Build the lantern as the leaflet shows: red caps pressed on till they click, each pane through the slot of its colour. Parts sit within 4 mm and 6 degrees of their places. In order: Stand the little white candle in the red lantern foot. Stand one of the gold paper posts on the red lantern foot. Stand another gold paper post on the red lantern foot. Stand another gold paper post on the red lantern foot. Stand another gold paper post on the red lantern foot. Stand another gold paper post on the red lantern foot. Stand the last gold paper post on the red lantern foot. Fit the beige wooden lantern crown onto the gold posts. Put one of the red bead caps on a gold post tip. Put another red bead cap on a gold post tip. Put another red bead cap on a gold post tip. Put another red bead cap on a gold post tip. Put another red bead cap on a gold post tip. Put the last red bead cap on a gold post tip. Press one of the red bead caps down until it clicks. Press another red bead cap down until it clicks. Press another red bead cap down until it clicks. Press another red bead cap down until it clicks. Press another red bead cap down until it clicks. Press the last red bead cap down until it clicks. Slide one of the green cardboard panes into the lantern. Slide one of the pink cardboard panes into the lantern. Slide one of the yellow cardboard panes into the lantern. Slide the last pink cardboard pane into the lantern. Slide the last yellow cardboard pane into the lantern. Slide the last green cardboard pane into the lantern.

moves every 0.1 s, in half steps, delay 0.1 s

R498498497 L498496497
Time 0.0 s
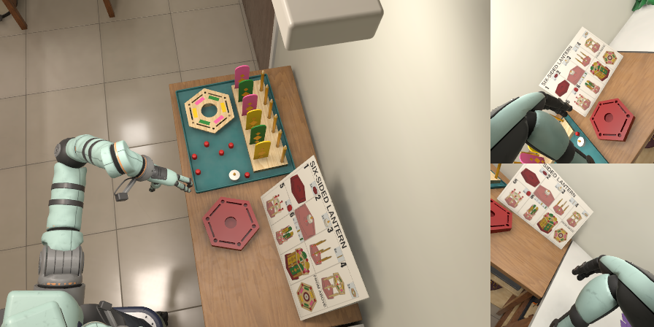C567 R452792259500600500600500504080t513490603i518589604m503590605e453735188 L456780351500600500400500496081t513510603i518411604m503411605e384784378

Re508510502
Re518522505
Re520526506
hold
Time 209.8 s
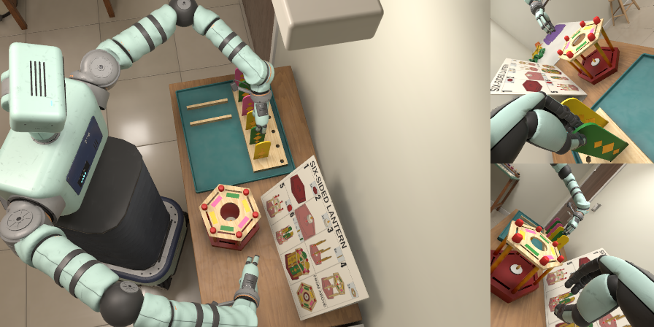C567 R510811303505595532528468590025t513521604i518558605m503559605e441742273 L518819419498600506477494597002t513469605i520456606m505455606e459754481

L497494499t501489497i499503499
L499480498i499504498m499506497
L498462497
L490448492501502497500
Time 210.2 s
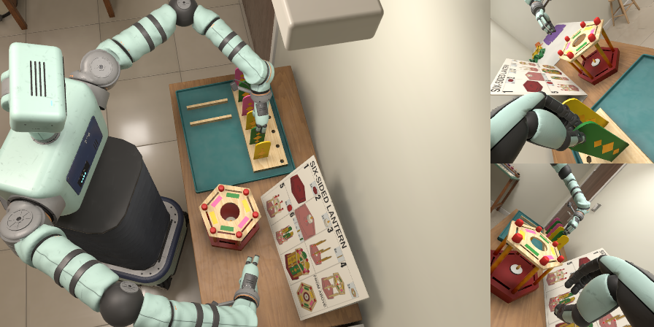C567 R510811303505595532528468590025t513521604i518558605m503559605e441742273 L518818419498600506477494597000t513467605i520454605m506455606e459753481

L478438488499504498500
L458430475498508501500
L439424461498512501500
L433424451496514500500
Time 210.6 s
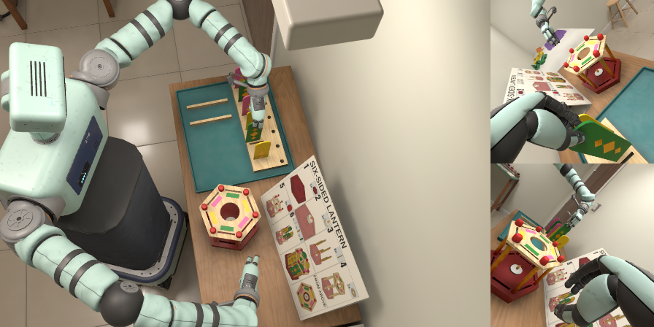C567 R510811303505595532528468590025t513521604i518558605m503559605e441742273 L513805416499600505480495598000t513467605i520454605m506455606e456747483

L431426444496516500500e493470500
L434428438494518502500e502472492
L440432432494518502500e514480481
L449436424494518502500e527484468
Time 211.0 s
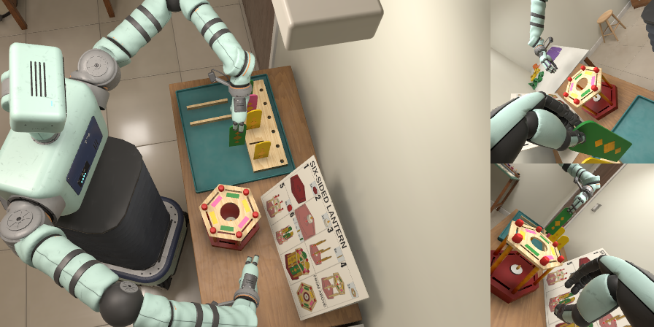C567 R510811303505595532528468590025t513521604i518558605m503559605e441742273 L499789404500600502492498600000t513467605i520454605m506455606e454740483

L457440414494518502500e537484457
L473450406494518502500e550486437
L492460398494518502500
L514480400496514500500
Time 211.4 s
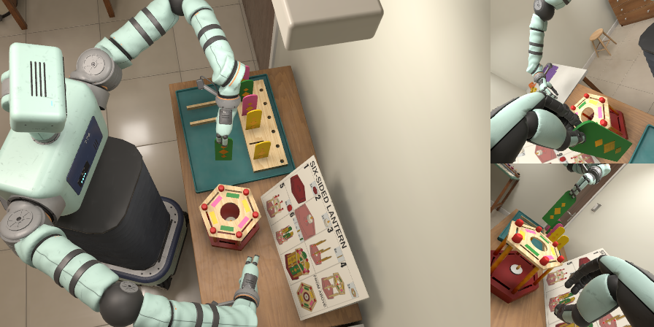C567 R510810303505595532528468590025t513521604i518558605m503559605e441742273 L491777386500600498505502600000t513467605i520454605m506455606e462736474

L531496411496512500500
L531510437497508499500
L523518466497504499500
L511512488
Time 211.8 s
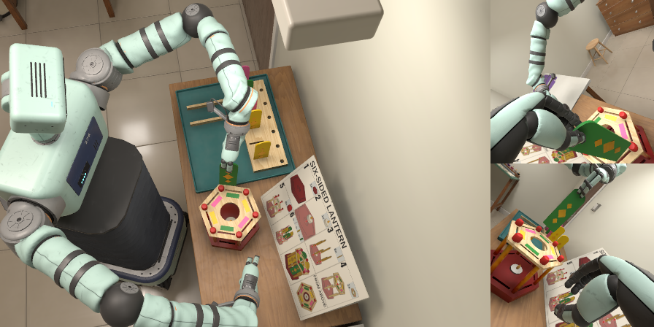C567 R510811302505595532528468590025t513521604i518558605m503559605e441742273 L496776367498600497515504599000t513467605i520454605m506455606e472738457

hold
hold
L498496501499500498500
L498498501501500497500
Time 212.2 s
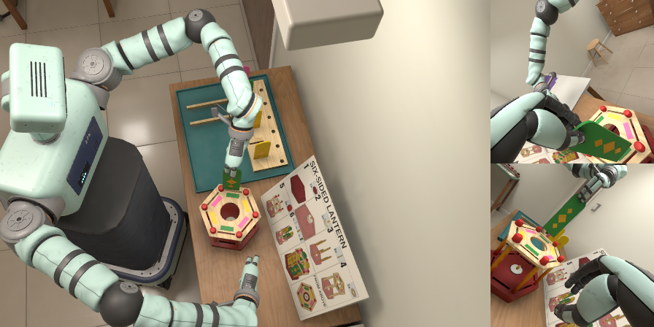C567 R510810303505595532528468590025t513521604i518558605m503559605e441742273 L497777365498600495515505599000t513467605i520454605m506455606e474740455

L498502501503508493500
L498504501503514491500t500491497m499507496
L498514501
L497524502501502497500
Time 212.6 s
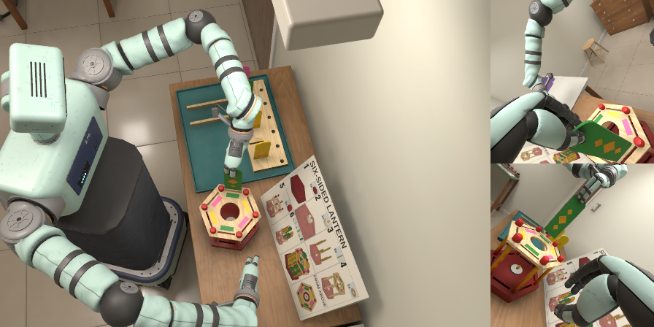C567 R510811303505595532528468590025t513521604i518558605m503559605e441742273 L498778365502600497521503598000t513467605i520454605m505455606e474740455

L497522502
L498516501
L498518501
L497520502
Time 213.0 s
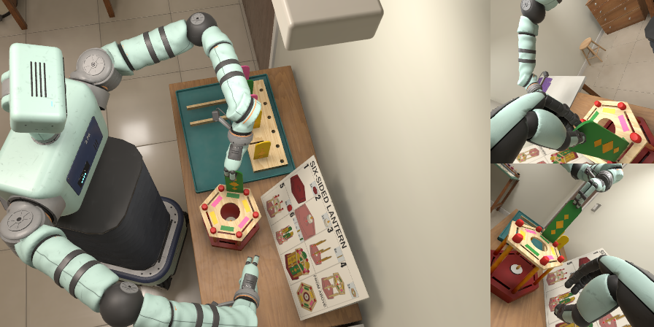C567 R510811303505595532528468590025t513521604i518558605m503559605e441742273 L498783365503600497522502598000t513467605i520454605m505456605e474743455

L497516502
L498508501i500503499m500505498
hold
hold
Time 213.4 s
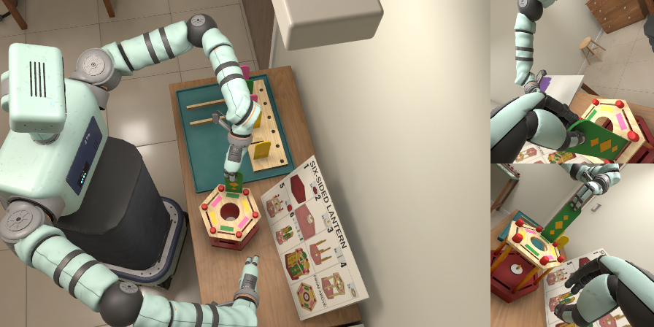C567 R510811303505595532528468590025t513521604i518558605m503559605e441742273 L498786365503600497522502598000t513468605i520454605m505456605e474744455

hold
hold
L498500501
hold
L498496501
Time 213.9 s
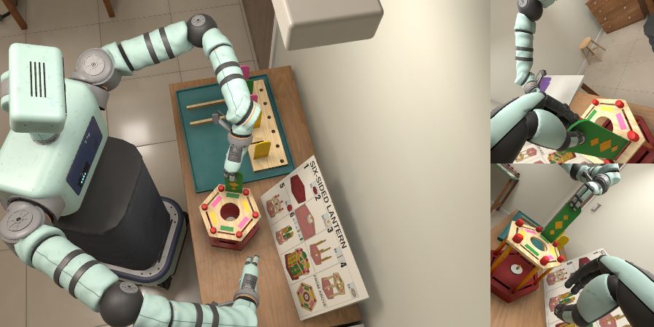C567 R510811303505595532528468590025t513521604i518558605m503559605e441742273 L498786365503600497522502598000t513468605i521454605m506456605e474744455

L498492501
L498492501
hold
hold
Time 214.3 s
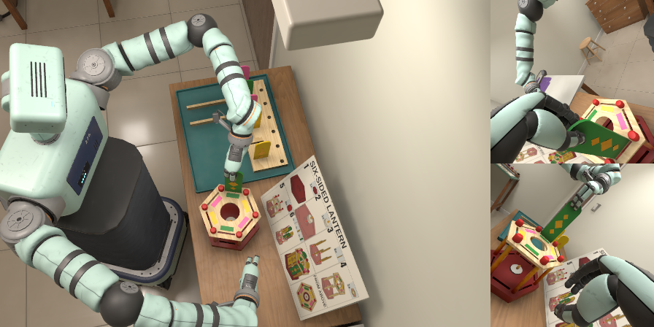C567 R510811303505595532528468590025t513521604i518558605m503559605e441742273 L498785365503600497522502598000t513468605i521454605m506456605e474744455

hold
hold
hold
hold
hold
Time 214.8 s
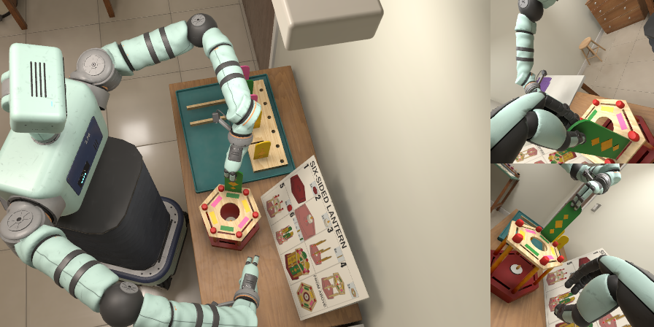C567 R510811303505595532528468590025t513521604i518558605m503559605e441742273 L498785365503600497522502598000t513468605i521454605m506456605e474744455

L500494504500504500500
L502492506500506500500
L500496504
L498504501
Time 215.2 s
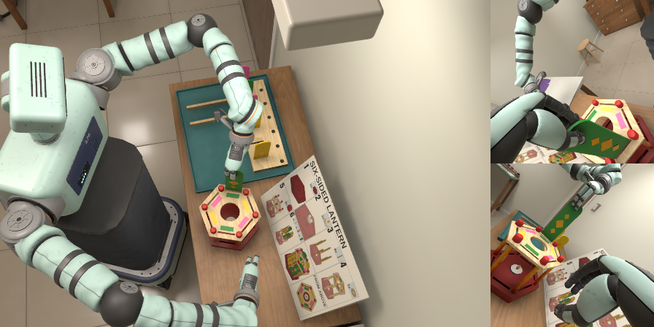C567 R510811303505595532528468590025t513521604i518558605m503559605e441742273 L498785366503600497524502597000t513468605i521454605m506456605e474744455

L498514501
L498520501
L498514501
Lt501490496i499503499
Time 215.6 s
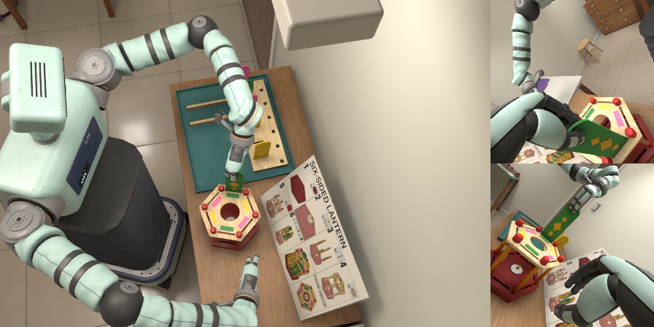C567 R510811303505595532528468590025t513521604i518558605m503559605e441742273 L499788366503600497524502597000t513468605i521454605m506456605e475746455

hold
hold
L492508495502500496500
L488522493503498493500e503502493
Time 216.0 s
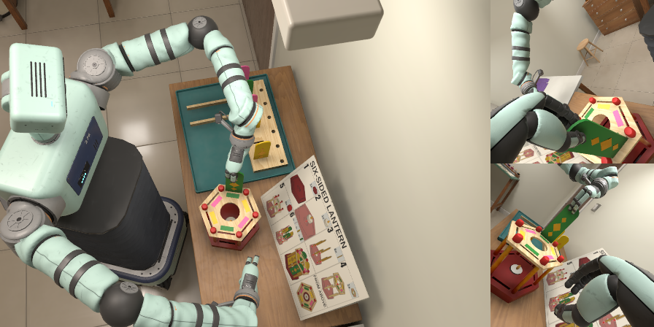C567 R510811303505595532528468590025t513521604i518558605m503559605e441742273 L499789366504600497524502597000t513467605i520454605m506456605e475746455

L490544495e502512499
L494566499501500497500
L497578502
L498580501
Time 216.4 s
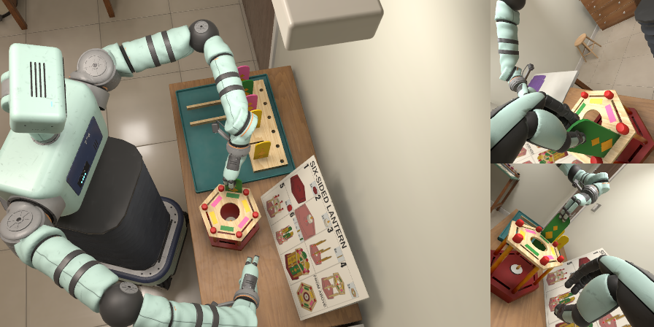C567 R510811303505595532528468590025t513521604i518558605m503559605e441742273 L497801365507600499524500597000t513467605i520454605m506456605e475749455

L498570501
L497558502
L498540501
L498524501
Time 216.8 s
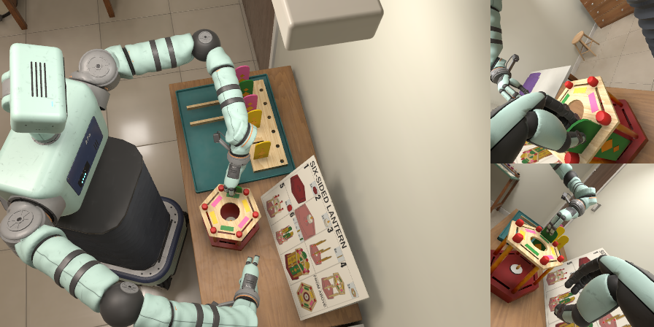C567 R510811303505595532528468590025t513521604i518558605m503559605e441742273 L497816365506600499524500597000t513467605i520454605m506456605e475759454

L497516499
L497518502
L499516503
hold
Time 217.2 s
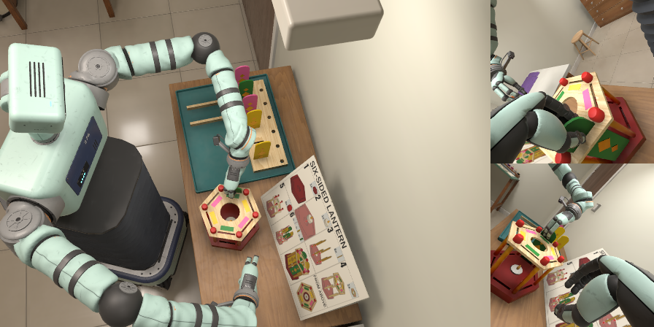C567 R510811303505595532528468590025t513521604i518558605m503559605e441742273 L497820365507600498524500597000t513467604i520454605m506456605e475762454

hold
L497500502
Lt501493498i499503499m499504498
Lt500498500i500501500m500501500
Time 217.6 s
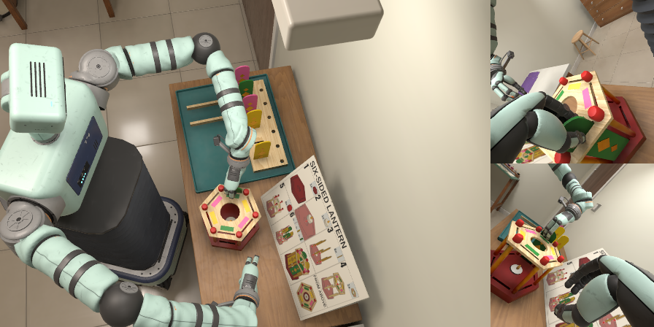C567 R510811303505595532528468590025t513521604i518558605m503559605e441742273 L497820365507600498524500597000t513467604i520454605m505456605e475762454

Lt500501500i500499500m500499500
Lt500501500i500498500
Lt500501500i500498500m500498500
Lt500502500i500497500m500497500
Lt500504500i500496500m500495500
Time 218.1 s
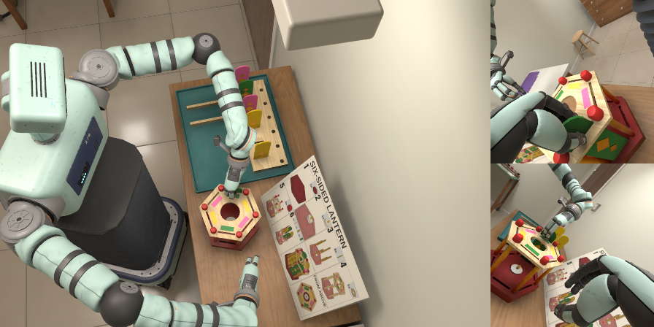C567 R510811303505595532528468590025t513521604i518558605m503559605e441742273 L497820365507600499524500597004t513469605i520452605m505454605e475762454

Lt500505500
Lt500505499m500498500
Lt500503499
L498496501t501500500
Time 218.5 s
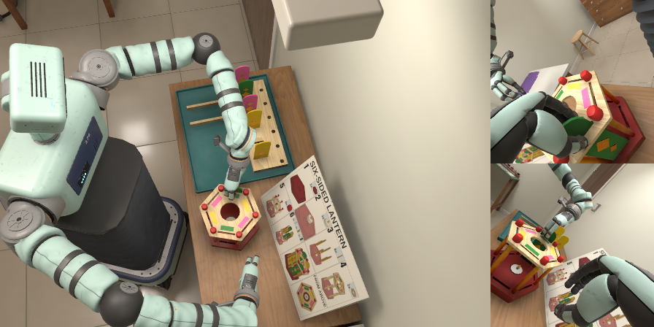C567 R510811303505595532528468590025t513521604i518558605m503559605e441742273 L497820365507600499524500597012t513474604i520449605m505450605e475762454

L498486501498500501500t500498500
L497474502496502500500m500498500
L498470504496502500500t500499500
L498474504497502502500
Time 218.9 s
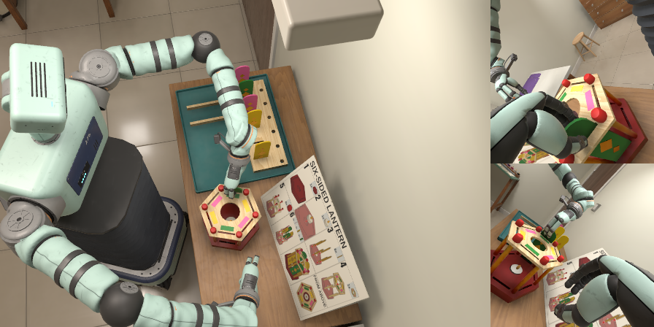C567 R510811303505595532528468590025t513521604i518558605m503559605e441742273 L497817365506600497524502597011t513473604i520449605m505449605e475761455

L498482501
hold
hold
Lt500498500i500502500m500503500
Lt500496500i500505500m500505500
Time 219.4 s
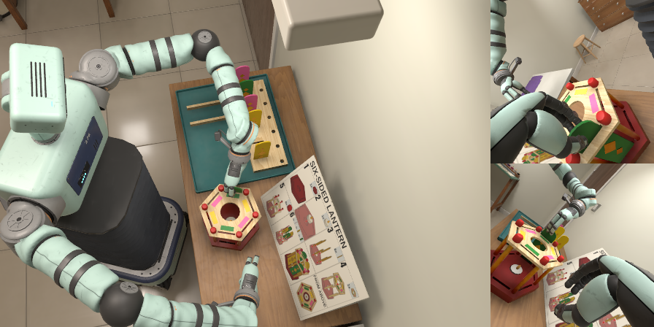C567 R510811303505595532528468590025t513521604i518558605m503559605e441742273 L498814365505600496525503597012t513473604i520449605m505448605e475760455

Lm500505500
Lt500496500i500505500m500505500
Lt500496500i500505500m500505500
Lm500505500
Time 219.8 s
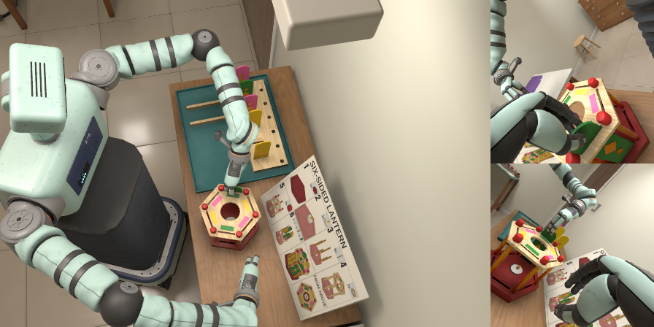C567 R510811303505595532528468590025t513521604i518558605m503559605e441742273 L497814365505600496525503597004t513469604i520453605m506453605e475760455

Lt500497499i499502499m500501499
Lt500493497i498503498m499502498
Lt501492497
Lt501491497i499504498m500504498
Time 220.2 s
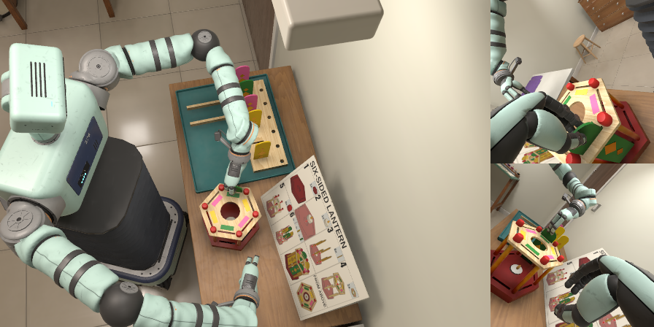C567 R510811303505595532528468590025t513521604i518558605m503559605e441742273 L497814365505600496525503597001t513469604i520455605m505455605e475760455

hold
hold
hold
hold
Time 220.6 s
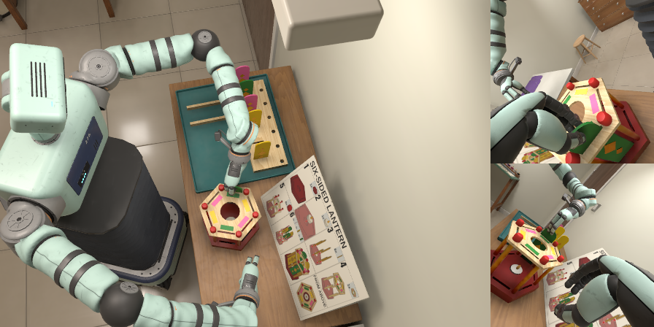C567 R510811303505595532528468590025t513521604i518558605m503559605e441742273 L497814365505600496525503597000t513468604i520455605m506455605e475760455

hold
L498492501
L498488501
hold
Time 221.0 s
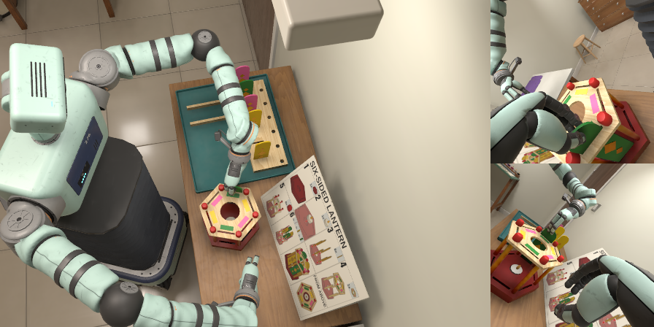C567 R510811303505595532528468590025t513521604i518558605m503559605e441742273 L498814365505600496525503597000t513468604i520455605m506455605e475760455

hold
hold
L497498499499498498500
L496500498497496499500
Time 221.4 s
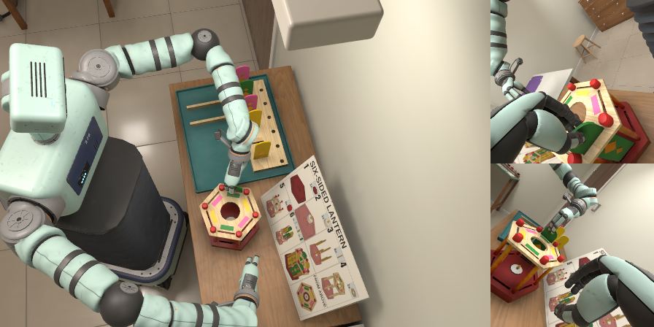C567 R510811303505595532528468590025t513521604i518558605m503559605e441742273 L498813365506600495525503597000t513468604i520455605m506455605e475760456

L494504499
L496508500500498500500
L498514501
L498520501e501508494
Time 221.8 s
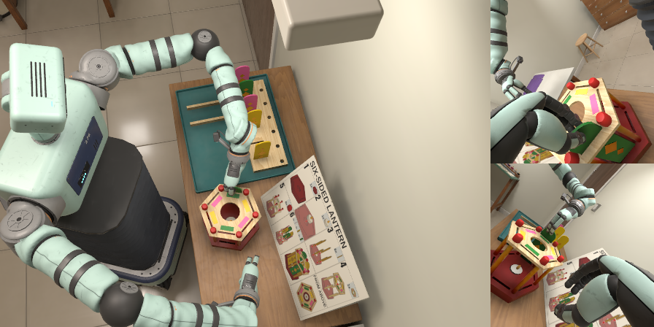C567 R510811303505595532528468590025t513521604i518558605m503559605e441742273 L497815365506600495523504597000t513468604i520455605m506455605e475761456

L498514501
L497502499
hold
hold
